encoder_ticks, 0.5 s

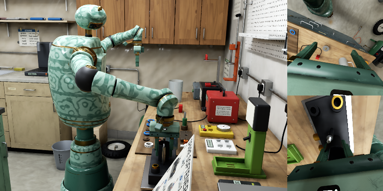R joints 71 80 -83 87 113 -88 -50, 398 -542 78, 0 0 -100, -99 13 0, 40. L joints 135 79 -107 130 157 -129 98, 309 341 310, 0 0 -100, 0 100 0, 110. Torso joints 415. Base. Camera 276 -1489 542, 4 97 -24, 100 -4 1
2857,2963,1098,3034,3332,1050,1476,40,3581,2948,827,3525,3832,583,3164,110,415,0,0,2048

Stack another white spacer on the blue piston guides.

2873,2972,1109,3046,3347,1016,1492,55,3581,2949,827,3525,3832,582,3164,110,415,0,0,2048
